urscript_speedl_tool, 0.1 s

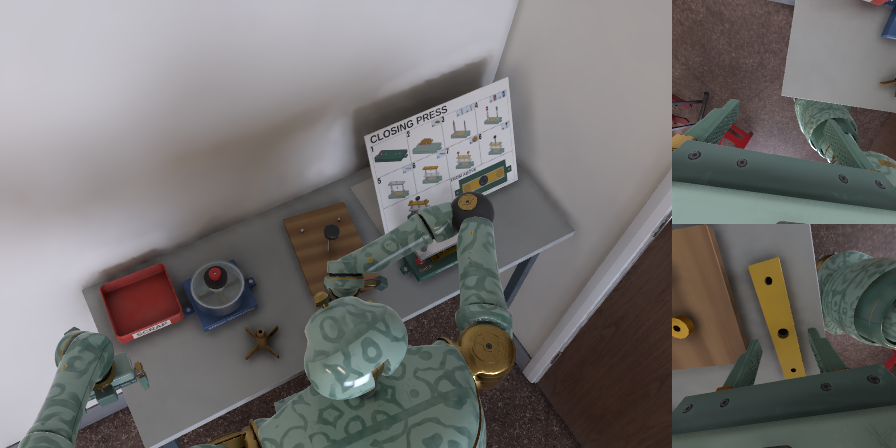R 65 1514 695, 1 100 0, 45 0 -89, 60. L -381 1328 436, 0 100 0, 91 0 42, 110. Base. Camera 1559, 3 85 53, 100 -3 0

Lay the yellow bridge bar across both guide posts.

speedl(in_tool([0.004, -0.008, 0.002, 0.00, 0.00, 0.00]), a=5) # right
rq_move(115) # right
speedl(in_tool([0.000, 0.000, 0.000, 0.00, 0.00, 0.00]), a=5) # left
rq_move(0) # left
set_base([0.000, 0.000, 0.00])
